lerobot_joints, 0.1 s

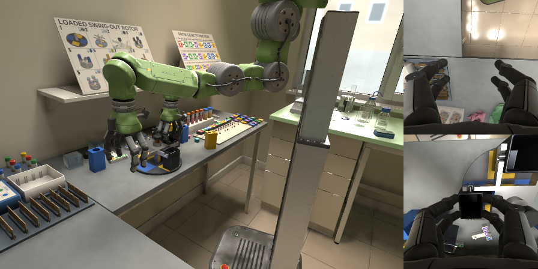R joints -40 14 43 36 37 -113 2, 469 131 95, 0 0 -100, 25 97 0, 40, tips 19 -28 146, 18 28 146, -18 28 146, -18 -28 146. L joints 46 -4 78 26 44 -125 -17, 404 539 185, 0 0 -100, -97 24 0, 87, tips 18 52 147, 18 -51 146, -18 -51 147, -18 51 147. Torso joints 810. Base. Camera -13 1083 527, 31 -88 -35, -93 -35 7
{"right_j1.pos": -40.2, "right_j2.pos": 13.7, "right_j3.pos": 42.9, "right_j4.pos": 35.9, "right_j5.pos": 36.9, "right_j6.pos": -112.8, "right_j7.pos": 1.9, "right_grip.pos": 32, "right_thumb_x.pos": 18.5, "right_thumb_y.pos": -27.8, "right_thumb_z.pos": 146.3, "right_index_x.pos": 18.4, "right_index_y.pos": 28.3, "right_index_z.pos": 146.0, "right_middle_x.pos": -18.4, "right_middle_y.pos": 28.4, "right_middle_z.pos": 146.2, "right_ring_x.pos": -18.4, "right_ring_y.pos": -27.6, "right_ring_z.pos": 145.9, "left_j1.pos": 46.5, "left_j2.pos": -3.7, "left_j3.pos": 78.3, "left_j4.pos": 25.8, "left_j5.pos": 43.6, "left_j6.pos": -124.7, "left_j7.pos": -16.6, "left_grip.pos": 69, "left_thumb_x.pos": 18.4, "left_thumb_y.pos": 51.8, "left_thumb_z.pos": 146.6, "left_index_x.pos": 18.4, "left_index_y.pos": -51.1, "left_index_z.pos": 146.4, "left_middle_x.pos": -18.4, "left_middle_y.pos": -51.1, "left_middle_z.pos": 146.7, "left_ring_x.pos": -18.4, "left_ring_y.pos": 51.1, "left_ring_z.pos": 146.9, "t1.pos": 809.9, "forward.pos": 0.0, "left.pos": 0.0, "turn_left.pos": 0.0}

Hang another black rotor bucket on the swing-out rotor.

{"right_j1.pos": -40.2, "right_j2.pos": 13.7, "right_j3.pos": 42.9, "right_j4.pos": 35.9, "right_j5.pos": 37.0, "right_j6.pos": -112.8, "right_j7.pos": 1.9, "right_grip.pos": 35, "right_thumb_x.pos": 18.5, "right_thumb_y.pos": -30.0, "right_thumb_z.pos": 146.5, "right_index_x.pos": 18.4, "right_index_y.pos": 30.8, "right_index_z.pos": 146.3, "right_middle_x.pos": -18.4, "right_middle_y.pos": 31.0, "right_middle_z.pos": 146.5, "right_ring_x.pos": -18.4, "right_ring_y.pos": -29.7, "right_ring_z.pos": 146.1, "left_j1.pos": 46.5, "left_j2.pos": -3.7, "left_j3.pos": 78.4, "left_j4.pos": 25.8, "left_j5.pos": 43.6, "left_j6.pos": -124.7, "left_j7.pos": -16.6, "left_grip.pos": 69, "left_thumb_x.pos": 18.4, "left_thumb_y.pos": 52.1, "left_thumb_z.pos": 146.5, "left_index_x.pos": 18.4, "left_index_y.pos": -51.5, "left_index_z.pos": 146.4, "left_middle_x.pos": -18.4, "left_middle_y.pos": -52.0, "left_middle_z.pos": 146.6, "left_ring_x.pos": -18.4, "left_ring_y.pos": 51.5, "left_ring_z.pos": 146.8, "t1.pos": 809.9, "forward.pos": -0.1, "left.pos": 0.1, "turn_left.pos": 0.0}
